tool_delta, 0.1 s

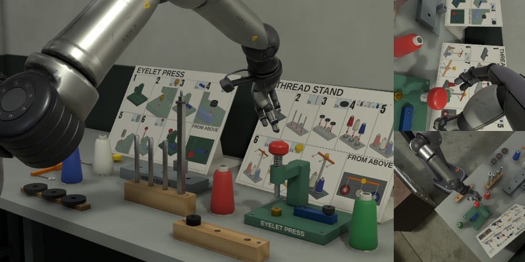R 153 236 1226, 34 94 4, -10 0 99, 57, tips 13 4 105, 20 74 105, 5 74 105, -8 34 55. Base. Camera 461, 0 20 98, 100 -1 0

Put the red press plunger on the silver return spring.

R517474474500500500501t500500500i500501500m500500500r500500500 B500500500
